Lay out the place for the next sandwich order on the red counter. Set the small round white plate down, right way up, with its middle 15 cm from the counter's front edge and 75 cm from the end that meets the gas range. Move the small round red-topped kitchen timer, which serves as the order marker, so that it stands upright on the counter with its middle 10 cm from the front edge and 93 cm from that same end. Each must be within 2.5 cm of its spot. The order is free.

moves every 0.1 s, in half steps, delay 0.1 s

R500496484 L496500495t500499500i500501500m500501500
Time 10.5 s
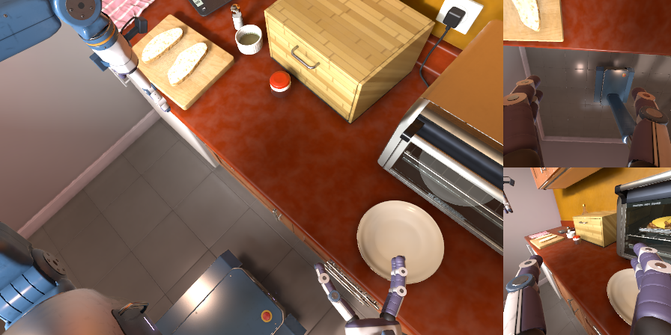C569 R529662255491505599599510509126t500425646i512574647m488574647e528607131 L422635349500600501571500429126t500575645i512426647m488426647e364564285

L496500498500504503500t500488500i500512500m500512500
R504498483498502501500 L501504502501514510500
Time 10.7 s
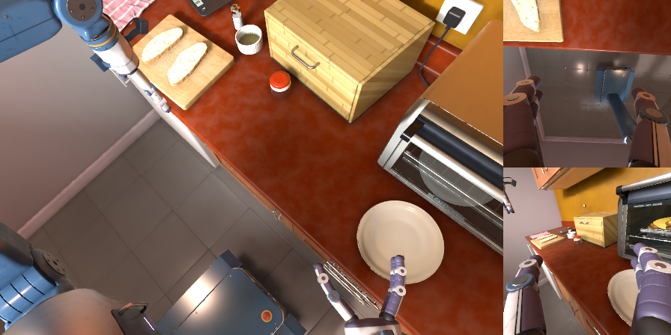C569 R529662255491506599599510508126t500425646i512574647m488574647e528607132 L422635349500600501571501429126t500574646i512427647m488427647e364564285

L507510505500526518500t500489500i500511500m500511500
L510516505501538526500t500493499i500510499m500510499
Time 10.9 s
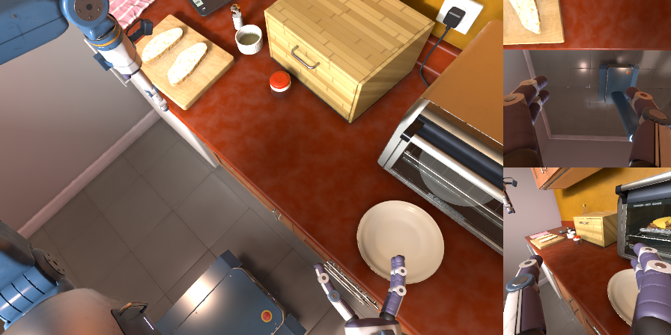C569 R529662255492506599599510508126t500425646i512574647m488574647e528607132 L423636350495600501565504424110t500564646i512437647m488437647e367563285

L512520505501546528500t500494500i500504500m500504500
L512522505498550531500t500494500i500504500m500504500
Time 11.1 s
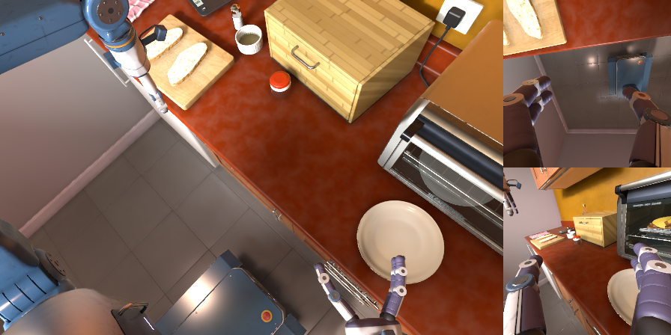C569 R530663255492506599599510508126t500425646i512574647m488574647e528607132 L425638351483598504548512413099t500559646i512443647m488443647e378563285

L514524507498554534500t500502501i500503501m500503501
L514524507496554535500t500492502i500512501m500512501
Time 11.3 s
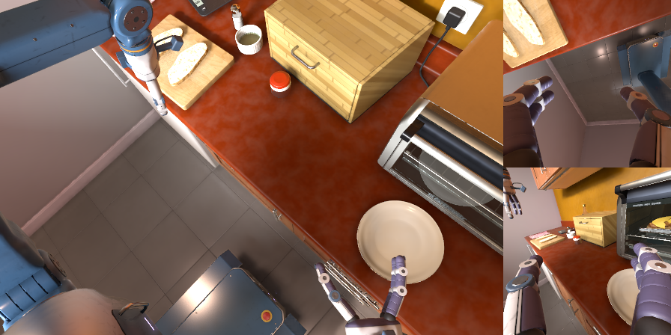C569 R530662255492506599599510508126t500425646i512574647m488574647e528607132 L426641352471595507527515405097t500558646i512444647m488444647e387563285

L517524507493554535500t500498500i500502500m500502500
L517524507493552535500t500498499
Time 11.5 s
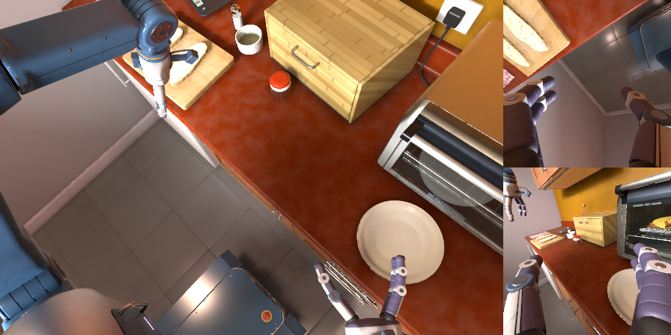C569 R530662255492506599599510508126t500425646i512574647m488574647e528607132 L428644353460591512505515401087t500554647i512450647m488450647e396565285

L517526507493554535500t500490499i500506500m500506500
L518524508491554535500t500502499i500499499m500499499
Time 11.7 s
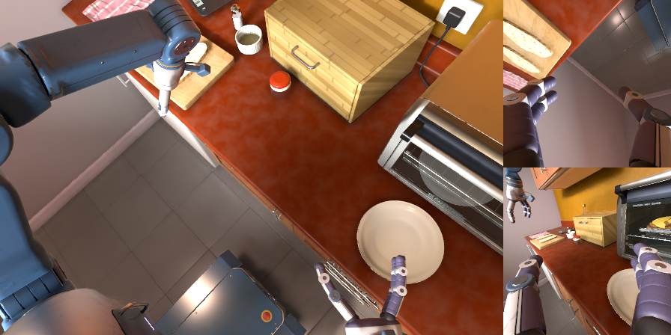C569 R530663255492506599599510508126t500425646i512574647m488574647e528607132 L430646354453587517488513402090t500555646i512447647m488447647e400566284

L518522508489550536500t500501499i500498499m500498499
L519522510490550538500
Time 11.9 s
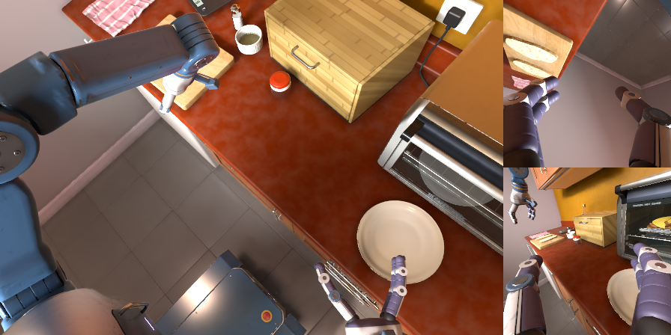C569 R530662255492506599599510508126t500425646i512574647m488574647e528607132 L433649356444579525463503407087t500553646i512449647m488449647e410570283

L519522510490552538500t500502500i500497500m500497500
L521522508488552537500
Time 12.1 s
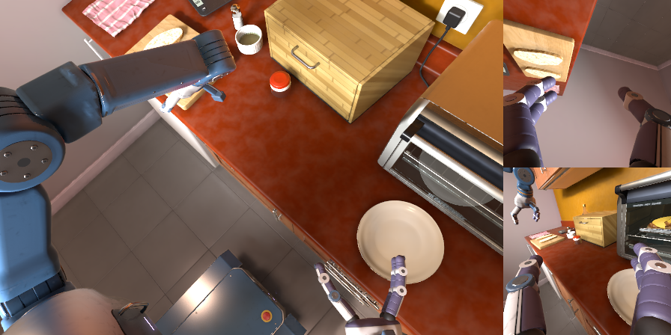C569 R530663255492506599599510508126t500425646i512574647m488574647e528607132 L435652358439571534445493417091t500555645i512447646m488447646e417572282

L521518508488548537500
L522520510487550540500
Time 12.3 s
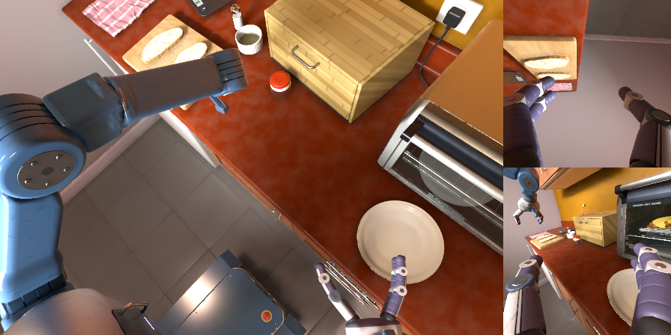C569 R530662255492506599599510508126t500425646i512574647m488574647e528607132 L438654359436564542433480428092t500555646i512446647m488446647e421575280

L525520510485550540500
L525520510483548541500
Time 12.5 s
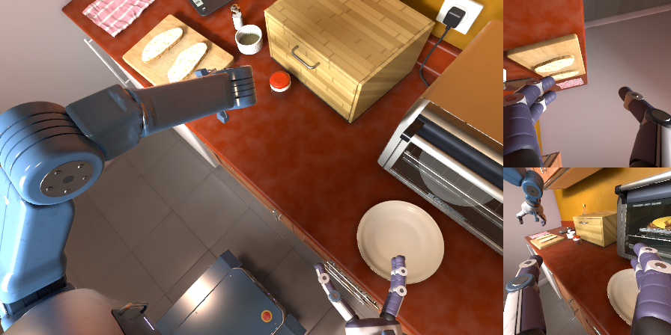C569 R530662255492506599599510508126t500425646i512574647m488574647e528607132 L440656360435558549427469440092t500555646i512446647m488446647e424577280

L524520509484546543500
L524520509484546543500
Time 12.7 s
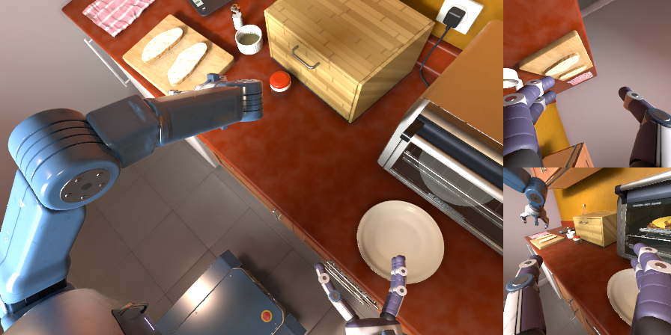C569 R530662255492506599599510508126t500425646i512574647m488574647e528607132 L443658362436551557424453456092t500555646i512446647m488446647e428580279

L524518509483544541500
L524518509484544543500
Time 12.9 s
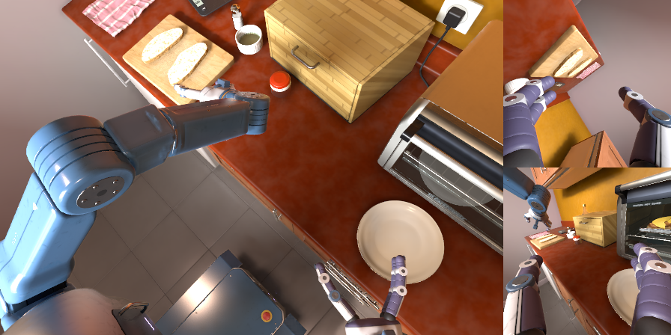C569 R530662255492506599599510508126t500425646i512574647m488574647e528607132 L447661364439543566428435476092t500555646i512446647m488446647e433584277

L524518509484544543500
L524520506483544544500
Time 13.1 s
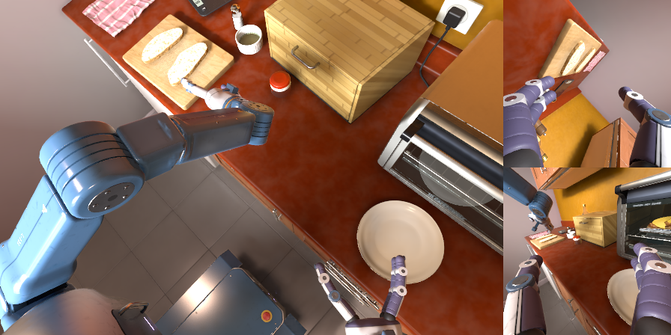C569 R530662255492506599599510508126t500425646i512574647m488574647e528607132 L449662365442539572435425488092t500555646i512446647m488446647e434585277

L524520506481544546500
L524520509481544546500
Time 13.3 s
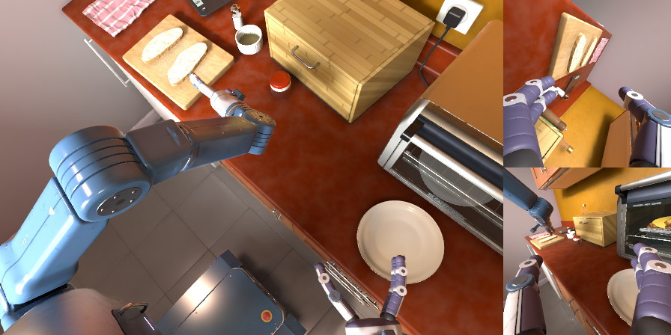C569 R530663255492506599599510508126t500425646i512574647m488574647e528607132 L452665367450534580452412507092t500555646i512446647m488446647e436587276

L525520510483542544500
L526520509483542544500
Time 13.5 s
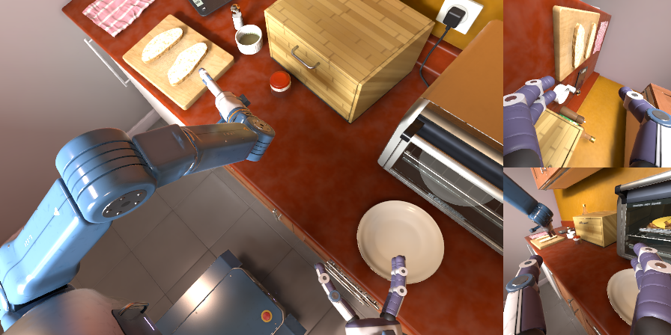C569 R530662255492506599599510508126t500425646i512574647m488574647e528607132 L455667368456532584465408517092t500555646i512446647m488446647e437588276

L529520509483544544500
L529520509483544544500
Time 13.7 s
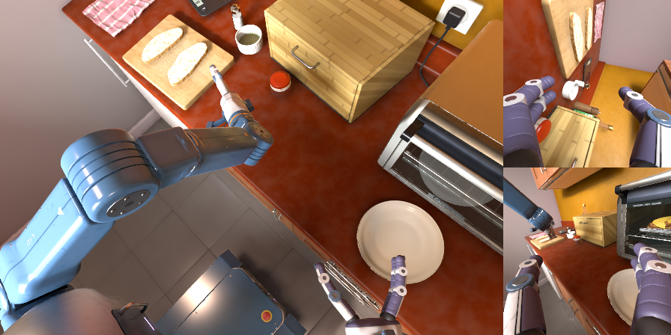C569 R530662255492506599599510508126t500425646i512574647m488574647e528607132 L459670370467531589491405529092t500555646i512446647m488446647e438589277

L529522509482542543500
L530520511482542543500
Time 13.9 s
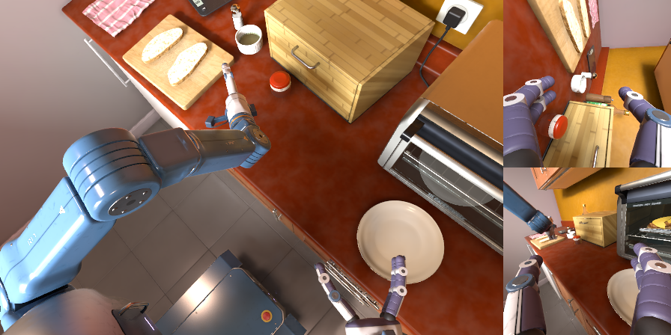C569 R530662255492506599599510508126t500425646i512574647m488574647e528607132 L462672371474531591507406534092t500555646i512446647m488446647e438590277

L532520509484544543500
L531520508484546543500
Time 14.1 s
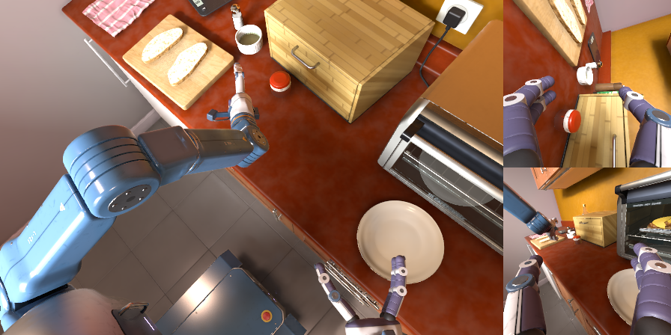C569 R530662255492506599599510508126t500425646i512574647m488574647e528607132 L467675373486535593534414538092t500555646i512446647m488446647e437590279

L529518506484546543500
L531516505487546543500
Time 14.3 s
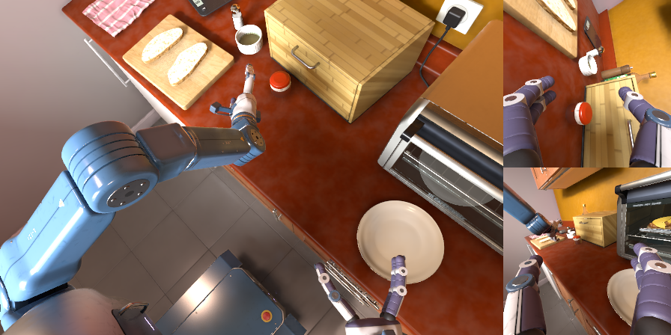C569 R530663255492506599599510508126t500425646i512574647m488574647e528607132 L471678374495539592553423535092t500555646i512446647m488446647e436590281

L528516505487548543500
L524516503489548542500
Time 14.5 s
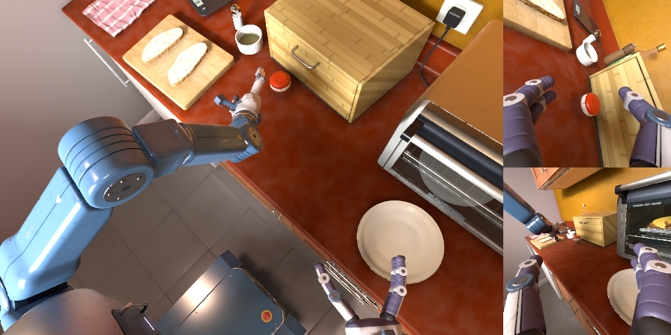C569 R530662255492506599599510508126t500425646i512574647m488574647e528607132 L475680375505543590571435527092t500555646i512446647m488446647e434590283

L523516501492548542500
L521516500493548541500
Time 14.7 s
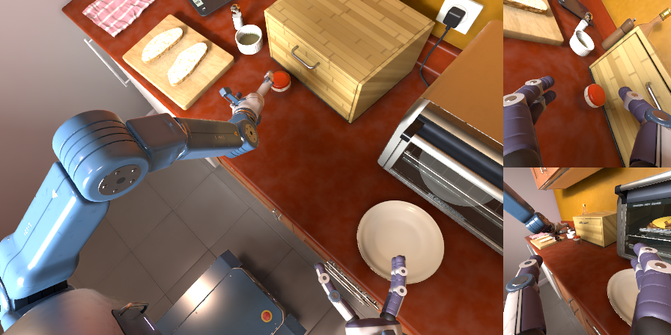C569 R530662255492506599599510508126t500425646i512574647m488574647e528607132 L478682375513547587584448515092t500555646i512446647m488446647e432589285

L518516500494550542500
L514518498494550542500
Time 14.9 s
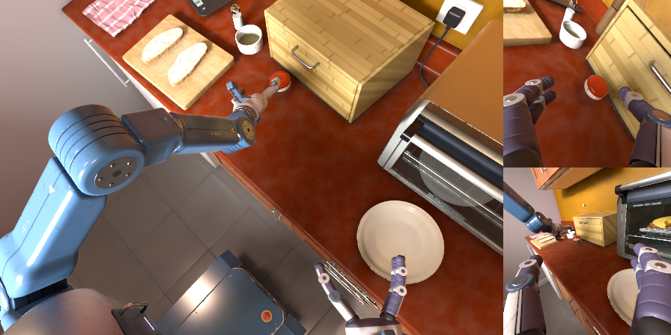C569 R530662255492506599599510508126t500425646i512574647m488574647e528607132 L480684375519551584591459504092t500555646i512446647m488446647e431589286

L510520496497548540500
L507520496498546537500
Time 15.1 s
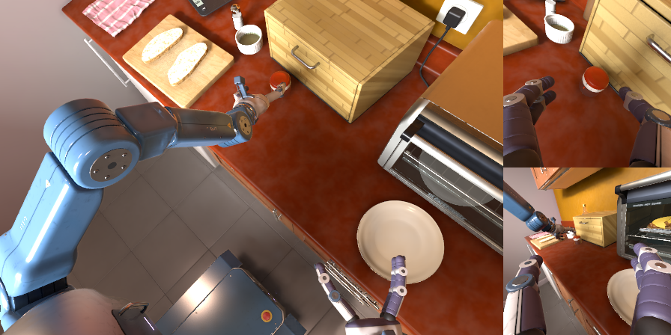C569 R530662255492506599599510508126t500425646i512574647m488574647e528607132 L483687375527557577596478483092t500555646i512446647m488446647e428589290

L506520498499542533500
L503520500501536526500
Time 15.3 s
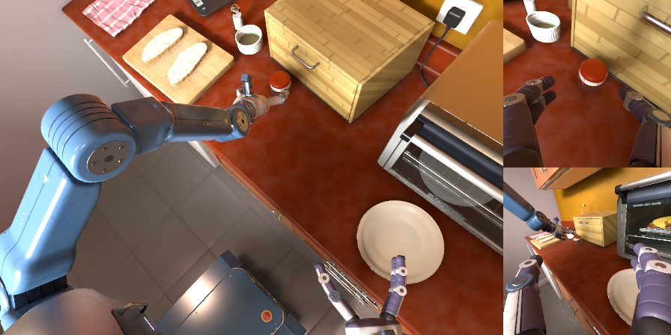C569 R530662255492506599599510508126t500425646i512574647m488574647e528607132 L485689376532561572594490467092t500555646i512446647m488446647e426590292

L497516500502524517500
L495508497
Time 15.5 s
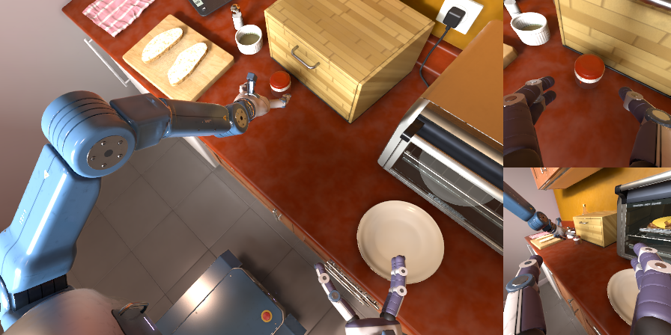C569 R530662255492506599599510508126t500425646i512574647m488574647e528607132 L485691376534563570591496459092t500555646i512446647m488446647e426590293

hold
hold
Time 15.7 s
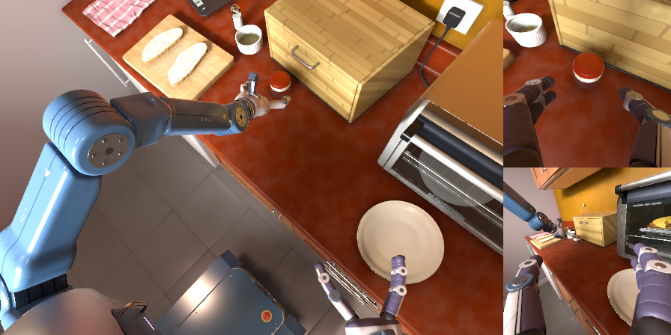C569 R530662255492506599599510508126t500425646i512574647m488574647e528607132 L486691376535563569590497457092t500555646i512446647m488446647e425591294

hold
hold
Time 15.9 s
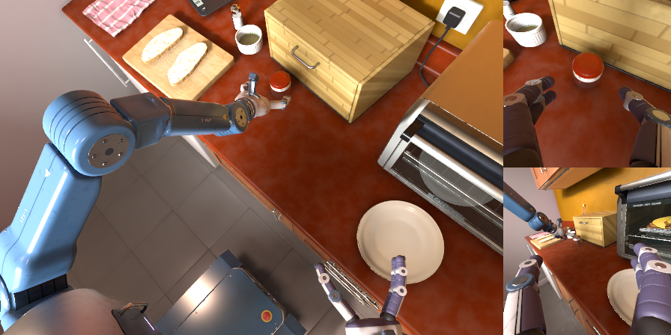C569 R530662255492506599599510508126t500425646i512574647m488574647e528607132 L486691376535563569590497457092t500555646i512446647m488446647e425591294

hold
L490498495
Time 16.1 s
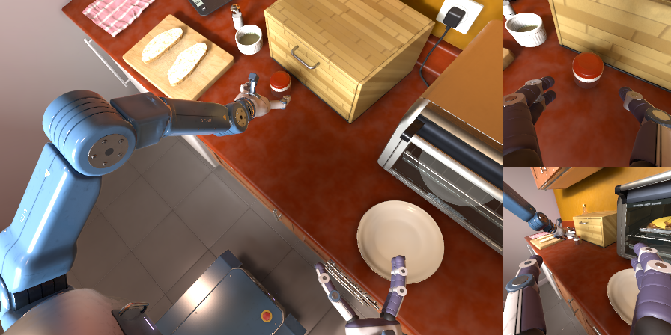C569 R530662255492506599599510508126t500425646i512574647m488574647e528607132 L486691376535563569590497457092t500555646i512446647m488446647e425591294

L489498494
hold
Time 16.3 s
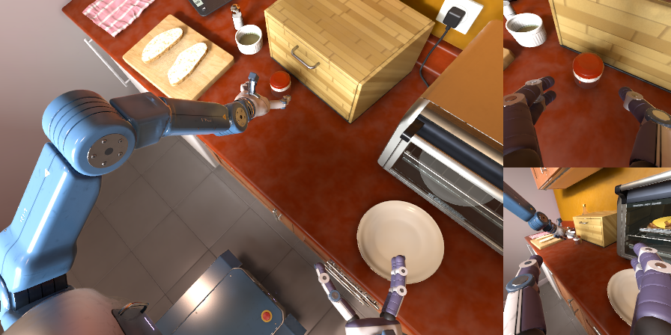C569 R530662255492506599599510508126t500425646i512574647m488574647e528607132 L486691376535563569590497457092t500555646i512446647m488446647e425591294

hold
L492502497500500503500
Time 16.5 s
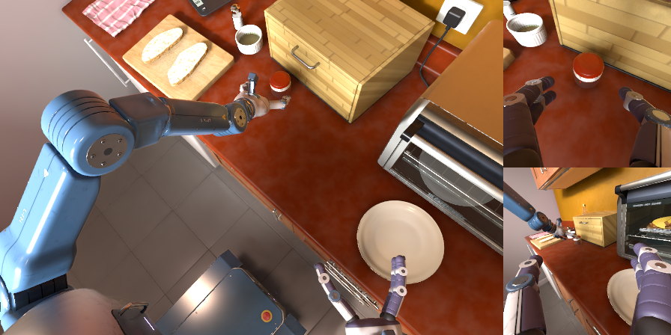C569 R530662255492506599599510508126t500425646i512574647m488574647e528607132 L485691376535563569590497457092t500555646i512446647m488446647e425591294

L494508502500504506500
L497514505501508507500
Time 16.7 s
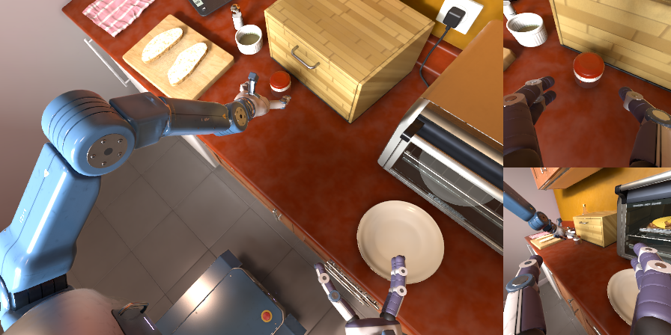C569 R530662255492506599599510508126t500425646i512574647m488574647e528607132 L485691376534564569590498457092t500555646i512446647m488446647e425591294

L495512504501506504500
hold
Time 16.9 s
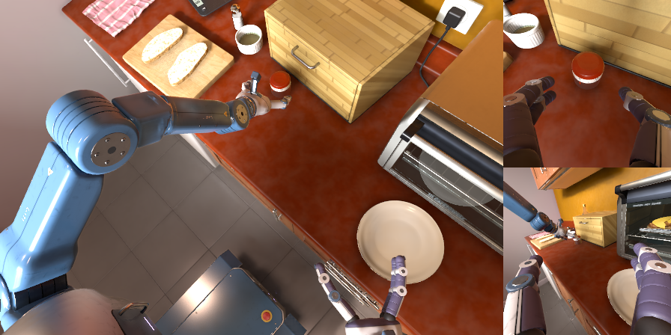C569 R530663255492506599599510508126t500425646i512574647m488574647e528607132 L486693378535565568589501454092t500555646i512446647m488446647e425593296

hold
hold
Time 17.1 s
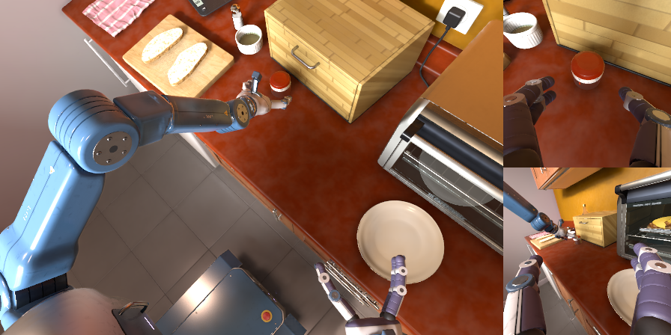C569 R530662255492506599599510508126t500425646i512574647m488574647e528607132 L486693378535565567588501453092t500555646i512446647m488446647e425593296

hold
L495510504t500493500i500505500m500505500
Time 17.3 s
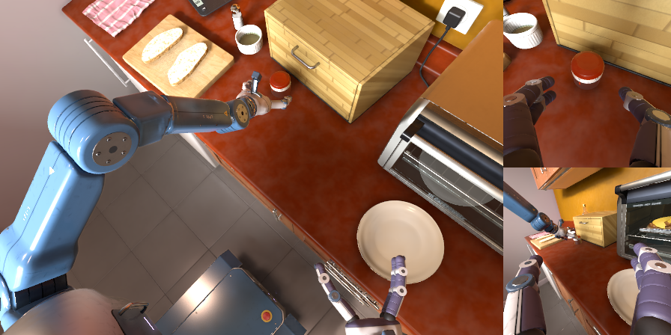C569 R530662255492506599599510508126t500425646i512574647m488574647e528607132 L486693378535565567588501453092t500555646i512446647m488446647e425593296

L502522517
L504530526i500505500m500505500
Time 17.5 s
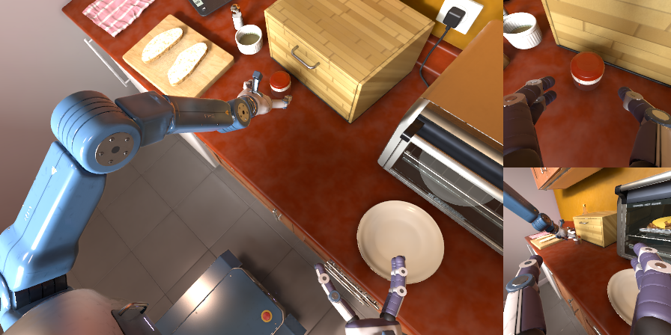C569 R529662255492506599599510508126t500425646i512574647m488574647e528607132 L488695380535565567589501454084t500551646i512449647m488449647e426596297

L505532527t500498500i500504500m500504500
L503530521500500500500
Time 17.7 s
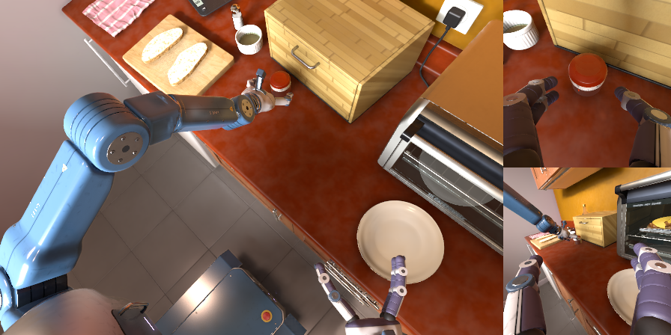C569 R530663255492506599599510508126t500425646i512574647m488574647e528607132 L490698384535565567589501454081t500549646i512451647m488451647e427601299

L500524516
L495518507t500498500i500504500m500504500
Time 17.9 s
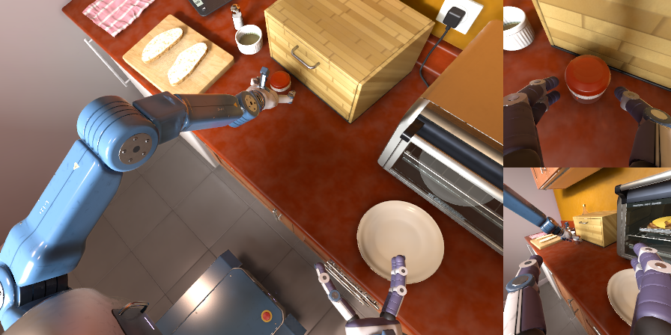C569 R530663255492506599599510508126t500425646i512574647m488574647e528607132 L492701387535566567589501454079t500549646i512453647m488453647e428606301

L490514501t500499500i500501500m500501500
L486508493500500500500t500497500i500504500m500504500
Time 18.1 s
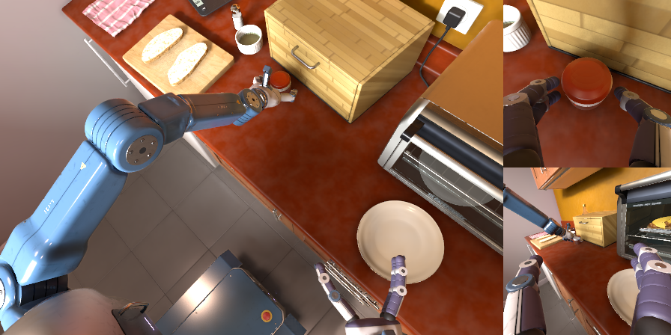C569 R530662255492506599599510508126t500425646i512574647m488574647e528607132 L492703389535566567589501453077t500548646i512454647m488454647e428609302

Lt500500499i500499500m500499500
Lt500501500
